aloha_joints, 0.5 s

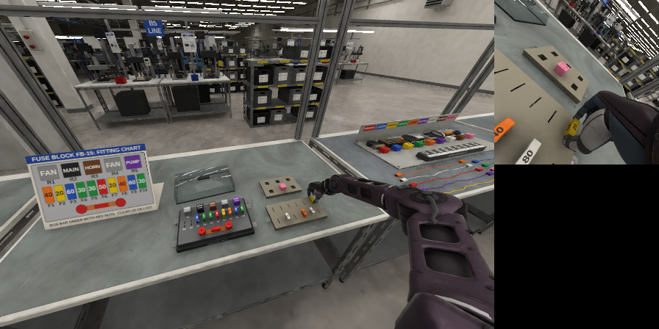R joints 80 60 -112 60 105 -24 -5, 571 -443 39, 0 0 -100, 100 1 0, 15, tips 13 20 105, 13 59 105, 6 37 62, -8 33 55, -18 33 50. Torso joints 768. Base. Head -14 35. Camera 136 -25 606, 79 -20 -58, -25 -97 0
[1.396, 1.052, -1.949, 1.050, 1.831, -0.422, -0.091, 0.19, 0.013, 0.020, 0.105, 0.013, 0.059, 0.105, 0.006, 0.037, 0.062, -0.008, 0.033, 0.055, -0.018, 0.033, 0.050, 0.768, 0.000, 0.000, 0.000, -0.251, 0.619]

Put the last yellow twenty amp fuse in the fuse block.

[1.497, 1.093, -1.977, 1.139, 1.734, -0.480, 0.015, 0.00, 0.016, 0.049, 0.093, 0.018, 0.027, 0.092, 0.006, 0.037, 0.057, -0.008, 0.034, 0.051, -0.017, 0.033, 0.046, 0.768, 0.000, 0.000, 0.000, -0.253, 0.619]
